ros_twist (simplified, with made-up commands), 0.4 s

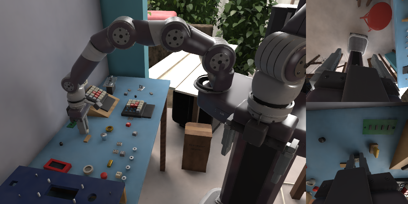R 394 -575 17, 0 1 -100, -75 -66 -1, 17. L 332 56 250, 0 0 -100, 0 -100 0, 94. Base. Camera 690 123 585, -61 -59 -53, -69 72 -1

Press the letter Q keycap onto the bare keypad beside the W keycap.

right_twist: {linear: {x: -0.092, y: 0.015, z: 0.094}, angular: {x: 0.00, y: 0.00, z: 0.56}}
right_gripper: {position: 0.012}
left_twist: {linear: {x: 0.000, y: 0.000, z: 0.000}, angular: {x: 0.00, y: 0.00, z: 0.00}}
left_gripper: {position: 0.094}
cmd_vel: {linear: {x: 0.000, y: 0.000}, angular: {z: 0.000}}
